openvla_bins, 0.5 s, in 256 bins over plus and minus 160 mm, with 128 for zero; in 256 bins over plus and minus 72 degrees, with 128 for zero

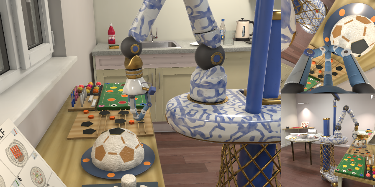R -7 81 1017, 10 94 32, -98 14 -12, 1, tips 0 -7 146, 8 4 147, -8 4 147. Base. Camera 536, -2 -95 -31

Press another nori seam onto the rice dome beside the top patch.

119 153 103 127 124 134 0 128 128 128 128 128 128 128 128 128 128 128 128
